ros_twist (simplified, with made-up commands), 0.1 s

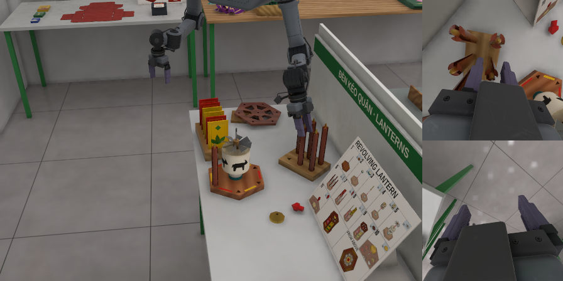R 260 -293 132, 0 0 -100, 0 -100 0, 94. L 354 571 184, 4 34 -94, 99 -14 0, 36. Base. Camera 1708 1228 1080, -65 -54 -54, -63 78 -2

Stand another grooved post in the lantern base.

right_twist: {linear: {x: 0.000, y: 0.000, z: 0.000}, angular: {x: 0.00, y: 0.00, z: 0.00}}
right_gripper: {position: 0.094}
left_twist: {linear: {x: -0.001, y: 0.001, z: -0.048}, angular: {x: 0.00, y: 0.00, z: 0.00}}
left_gripper: {position: 0.036}
cmd_vel: {linear: {x: 0.000, y: 0.000}, angular: {z: 0.00}}
